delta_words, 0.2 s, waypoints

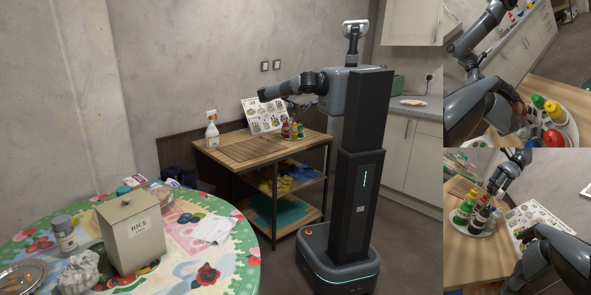R 689 627 2229, -29 96 1, -96 -29 6, 96, tips 17 -13 122, 29 106 123, 6 107 125, -18 107 121. L 500 581 2055, 0 100 1, -99 0 -14, 26, tips 18 -26 123, 25 -68 125, 6 -68 124, -14 -43 56. Base. Camera 762, -2 37 93, 100 5 0

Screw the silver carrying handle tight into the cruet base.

R right 0 tipaway 0 close 1t500500501i500500500m500500500r500500500 L up 2 cw 1 close 15t497482495i499511497m500509497r500500500 B500500500
